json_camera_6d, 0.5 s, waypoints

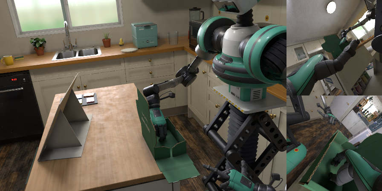R 80 195 1166, 0 92 39, 26 37 -89, 24, tips 15 27 124, 23 64 125, 7 67 125, -10 40 66, -22 39 59. L 289 334 953, -60 40 69, 59 80 5, 0, tips 118 -38 42, 21 -44 63, 5 -40 64, -18 -145 97, -24 -37 54. Base. Camera 1516, -8 -92 -39
{"right": {"position": [0.080, 0.195, 1.166], "rotation": [0.966, -0.102, 0.238, 0.259, 0.372, -0.891], "gripper": 0.024, "thumb": [0.015, 0.027, 0.124], "index": [0.023, 0.064, 0.125], "middle": [0.007, 0.067, 0.125], "ring": [-0.010, 0.040, 0.066], "little": [-0.022, 0.039, 0.059]}, "left": {"position": [0.289, 0.334, 0.953], "rotation": [0.539, -0.439, 0.719, 0.594, 0.803, 0.046], "gripper": 0.000, "thumb": [0.118, -0.038, 0.042], "index": [0.021, -0.044, 0.063], "middle": [0.005, -0.040, 0.064], "ring": [-0.018, -0.145, 0.097], "little": [-0.024, -0.037, 0.054]}, "base": [0.000, 0.000, 0.000]}

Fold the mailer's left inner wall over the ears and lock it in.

{"right": {"position": [0.078, 0.206, 1.173], "rotation": [0.967, -0.098, 0.235, 0.255, 0.393, -0.883], "gripper": 0.034, "thumb": [0.016, 0.026, 0.124], "index": [0.025, 0.084, 0.127], "middle": [0.007, 0.067, 0.125], "ring": [-0.010, 0.040, 0.067], "little": [-0.021, 0.039, 0.059]}, "left": {"position": [0.296, 0.347, 0.965], "rotation": [0.529, -0.446, 0.722, 0.561, 0.822, 0.097], "gripper": 0.000, "thumb": [0.118, -0.039, 0.042], "index": [0.021, -0.044, 0.063], "middle": [0.006, -0.040, 0.064], "ring": [-0.017, -0.145, 0.097], "little": [-0.024, -0.038, 0.055]}, "base": [0.000, 0.000, 0.000]}
